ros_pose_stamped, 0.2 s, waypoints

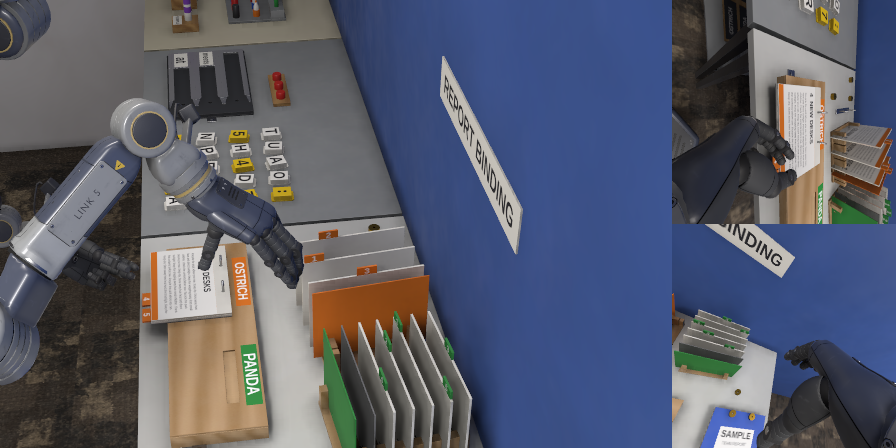R 539 -203 1318, 0 0 -100, 100 0 0, 96, tips 15 -12 123, 21 106 124, 4 106 125, -13 107 122, -28 104 102. L 208 217 957, 94 -32 -8, -15 -64 76, 11, tips 15 -34 125, 23 -60 125, 6 -60 125, -10 -40 66, -21 -39 59. Base. Camera 779 -1235 2135, -10 81 -58, 99 12 0
right_pose: {position: {x: 0.5388, y: -0.2032, z: 1.3181}, orientation: {x: -0.707, y: -0.707, z: 0.001, w: 0.001}}
right_gripper: {position: 0.0960}
right_thumb: {thumb_x: 0.0149, thumb_y: -0.0120, thumb_z: 0.1231}
right_index: {index_x: 0.0211, index_y: 0.1056, index_z: 0.1242}
right_middle: {middle_x: 0.0039, middle_y: 0.1063, middle_z: 0.1253}
right_ring: {ring_x: -0.0126, ring_y: 0.1067, ring_z: 0.1216}
right_little: {little_x: -0.0282, little_y: 0.1044, little_z: 0.1022}
left_pose: {position: {x: 0.2084, y: 0.2169, z: 0.9568}, orientation: {x: 0.709, y: 0.194, z: 0.562, w: 0.380}}
left_gripper: {position: 0.0113}
left_thumb: {thumb_x: 0.0147, thumb_y: -0.0336, thumb_z: 0.1248}
left_index: {index_x: 0.0235, index_y: -0.0598, index_z: 0.1254}
left_middle: {middle_x: 0.0064, middle_y: -0.0600, middle_z: 0.1251}
left_ring: {ring_x: -0.0098, ring_y: -0.0400, ring_z: 0.0659}
left_little: {little_x: -0.0214, little_y: -0.0392, little_z: 0.0595}
base: {forward: 0.0000, left: 0.0000, turn_left: 0.000}

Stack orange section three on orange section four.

right_pose: {position: {x: 0.5390, y: -0.2032, z: 1.3180}, orientation: {x: -0.707, y: -0.707, z: 0.001, w: 0.001}}
left_pose: {position: {x: 0.2735, y: 0.1888, z: 1.0090}, orientation: {x: 0.819, y: -0.123, z: 0.495, w: 0.263}}
left_gripper: {position: 0.0119}
left_thumb: {thumb_x: 0.0147, thumb_y: -0.0340, thumb_z: 0.1248}
left_index: {index_x: 0.0235, index_y: -0.0601, index_z: 0.1254}
left_middle: {middle_x: 0.0064, middle_y: -0.0599, middle_z: 0.1251}
left_ring: {ring_x: -0.0098, ring_y: -0.0401, ring_z: 0.0658}
left_little: {little_x: -0.0210, little_y: -0.0395, little_z: 0.0582}
base: {forward: 0.0005, left: 0.0002, turn_left: -0.001}
